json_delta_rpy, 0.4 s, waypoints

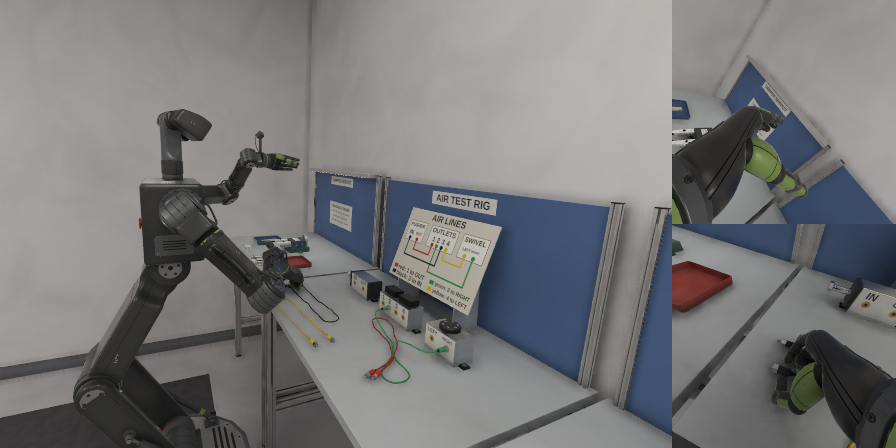R 445 73 0, -3 44 -90, 100 3 -2, 12, tips 17 28 106, 18 67 107, 6 43 74, -10 40 66, -22 39 59. L 533 253 514, 93 -33 -18, -35 -93 -9, 96, tips 15 12 123, 21 -106 124, 4 -106 125, -13 -107 122, -28 -104 102. Base. Camera 4 -1231 535, 44 88 -18, 90 -44 4

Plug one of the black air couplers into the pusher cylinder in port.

{"right": {"position": {"x": -1.8, "y": 0.9, "z": -8.0}, "rotation": {"roll": 0.0, "pitch": -0.1, "yaw": 0.0}, "thumb": {"thumb_x": -0.1, "thumb_y": -0.8, "thumb_z": 0.2}, "index": {"index_x": -0.4, "index_y": -0.5, "index_z": 0.1}, "middle": {"middle_x": 0.0, "middle_y": 0.7, "middle_z": -0.6}, "ring": {"ring_x": 0.0, "ring_y": 0.1, "ring_z": 0.1}, "little": {"little_x": 0.6, "little_y": -0.1, "little_z": -1.0}}, "left": {"position": {"x": 0.0, "y": -0.8, "z": 0.2}, "rotation": {"roll": 0.1, "pitch": -0.1, "yaw": 0.0}}, "base": {"forward": 0.0, "left": -0.1, "turn_left": 0.0}}
